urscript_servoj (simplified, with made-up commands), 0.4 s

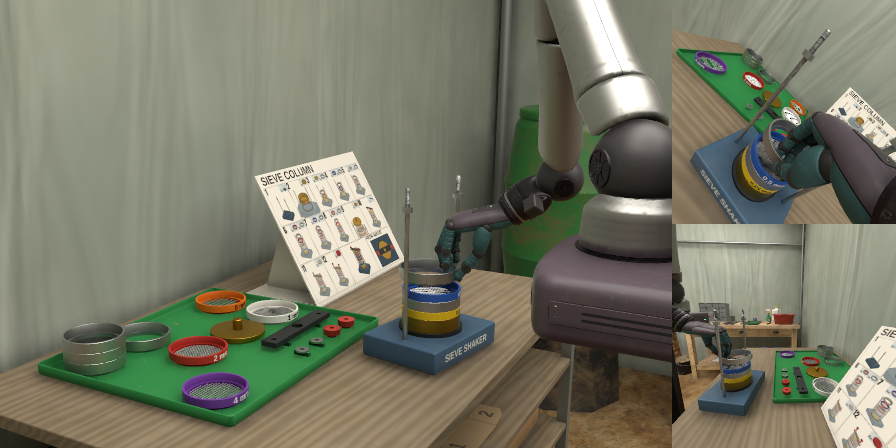R joints 48 41 -12 125 -82 -57 20, 383 -215 153, 27 7 -96, 93 24 28, 0, tips 15 38 125, 21 55 126, 4 52 124, -13 53 122, -28 51 110. Torso joints 775. Base. Camera -113 1058 551, 48 -84 -23, -87 -50 0
servoj([0.8356, 0.7133, -0.2066, 2.1731, -1.4383, -0.9981, 0.3560])
rq_move(254)
set_thumb([0.015, 0.038, 0.125])
set_index([0.021, 0.055, 0.126])
set_middle([0.004, 0.052, 0.124])
set_ring([-0.013, 0.053, 0.122])
set_little([-0.028, 0.051, 0.110])
set_torso([0.775])
set_base([0.000, 0.000, 0.0000])

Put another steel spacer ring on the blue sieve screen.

servoj([0.8451, 0.7260, -0.2113, 2.1771, -1.4399, -1.0071, 0.3387])
rq_move(255)
set_thumb([0.013, 0.048, 0.121])
set_index([0.021, 0.047, 0.123])
set_ring([-0.013, 0.050, 0.121])
set_base([0.000, 0.000, -0.0001])
